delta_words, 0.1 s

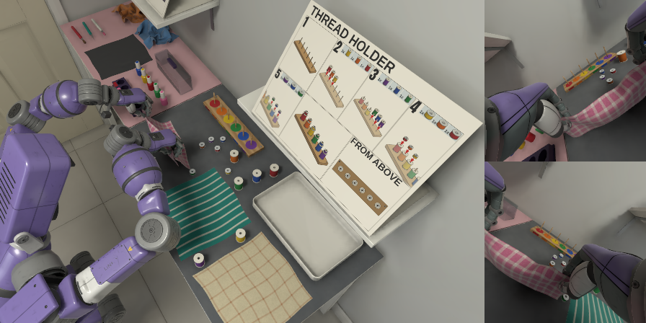R -239 981 710, 14 98 10, 81 -18 56, 1, tips 16 41 123, 21 57 124, 4 58 124, -13 54 121. L -349 979 872, 14 99 10, -81 17 -56, 1, tips 15 -42 122, 21 -56 125, 5 -59 124, -12 -55 122. Base. Camera 1081, 0 83 56, 100 0 0

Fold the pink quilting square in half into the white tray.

R right 3 up 20 near 1 tipaway 2 tipright 2 close 1t500501500i500499499m500501500r500500500 L right 3 up 19 near 1 tipaway 1 tipright 3t500498499i500502499m500500500r500500500
